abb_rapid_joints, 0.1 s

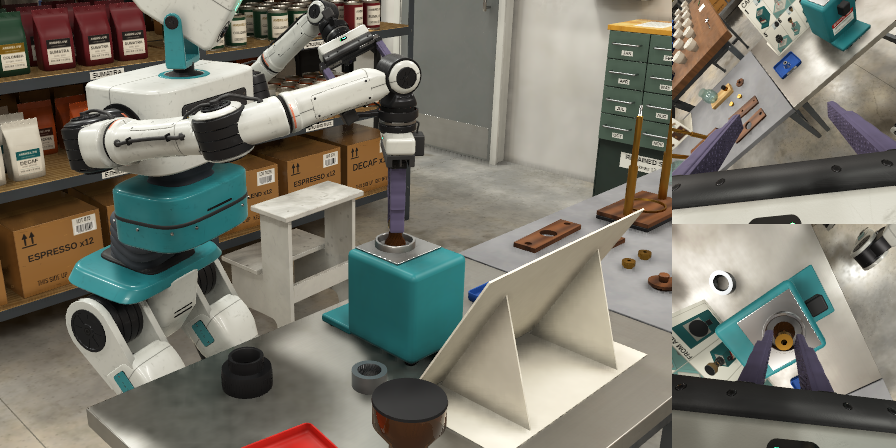R joints 101 5 -81 54 -87 104 -161, 558 -39 226, 0 0 -100, -52 86 0, 33. L joints 106 132 -61 126 128 -82 130, 274 434 344, 72 -31 -62, -62 -67 -39, 128. Torso joints 267. Base. Camera 1128 -1237 729, -47 81 -36, 87 50 -1
T_ROB_R: MoveAbsJ [100.6,4.9,-81.4,53.5,-87.0,103.8,-161.4], vmax, fine, tool0;
T_ROB_R: g_MoveTo 33.1;
T_ROB_L: MoveAbsJ [106.3,131.5,-60.5,125.6,127.6,-81.6,130.4], vmax, fine, tool0;
T_ROB_L: g_MoveTo 128.0;
Set_torso [267.1];
Set_base [0.0,0.0,0.0];

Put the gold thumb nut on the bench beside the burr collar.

T_ROB_R: MoveAbsJ [100.6,5.0,-81.7,53.6,-86.8,103.7,-144.1], vmax, fine, tool0;
Set_base [-0.1,0.0,0.0];
